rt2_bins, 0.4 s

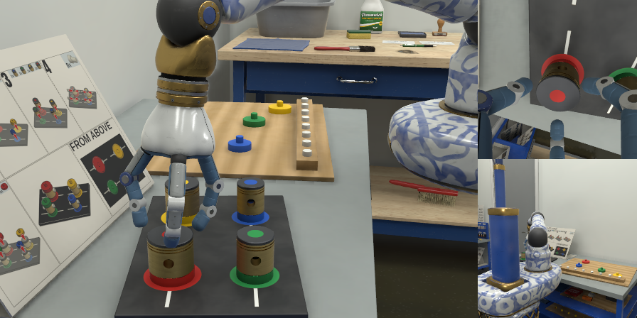R 516 514 85, 8 15 -99, -98 19 -5, 65, tips 0 -41 147, 36 20 147, -35 20 147. Base. Camera 314 1125 399, 18 -92 -34, -98 -19 0

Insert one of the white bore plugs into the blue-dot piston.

0 125 100 186 117 151 80 132 128 128 128 127 128 128 128 128 128 128 128 128
